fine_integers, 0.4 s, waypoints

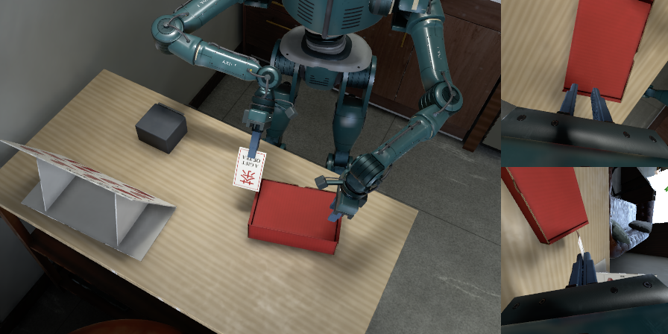R 494 -122 191, 71 -3 -70, 70 -5 71, 0. L 594 123 148, 2 -22 -97, -100 -3 -2, 26. Base. Camera 1303 65 1314, -56 -13 -82, -25 97 1
49446,-12186,19060,18066,16927,7230,12,59387,12341,14812,21371,-20851,2606,2589,0,0,0

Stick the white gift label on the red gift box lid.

55526,1133,17980,16151,16652,8733,0,59403,12376,14781,21365,-20847,2612,2590,-1,0,0
